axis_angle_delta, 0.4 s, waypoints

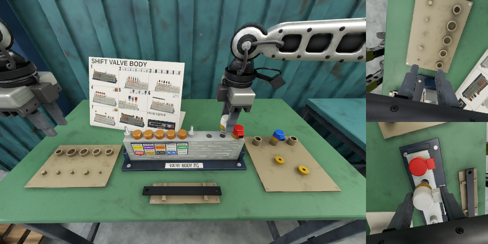R 424 -183 175, 0 0 -100, -99 12 0, 44. L 437 275 201, 1 0 -100, 99 -12 1, 30. Base. Head -8 40. Camera 124 -11 441, 76 -10 -64, -13 -99 0

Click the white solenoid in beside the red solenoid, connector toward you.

right position: -0.1 0.0 -1.2; rotation: -0.99 -0.03 -0.14 0.5; gripper: 3.4
left position: 0.0 -0.1 0.0; rotation: 0.07 0.72 -0.69 0.8
base: -0.1 0.0 0.0
